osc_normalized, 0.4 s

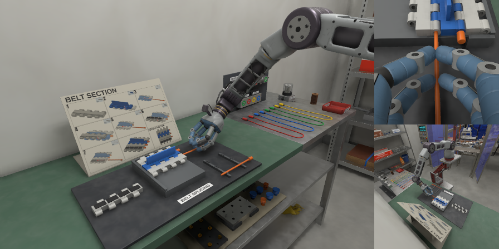R 433 -655 61, 79 15 -59, 18 -98 0, 0, tips 18 -7 146, 18 6 146, -18 9 147, -18 -9 147. Base. Camera 841 39 490, -44 -81 -39, -87 49 -3

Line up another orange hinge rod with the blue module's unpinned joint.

[0.131, 0.032, -0.004, 0.000, 0.000, 0.000, 1.00, 0.000, 0.000, 0.000, 0.000, 0.000, 0.000, 0.000, 0.000, 0.000, 0.000, 0.000, 0.000, 0.000, 0.000, 0.000]
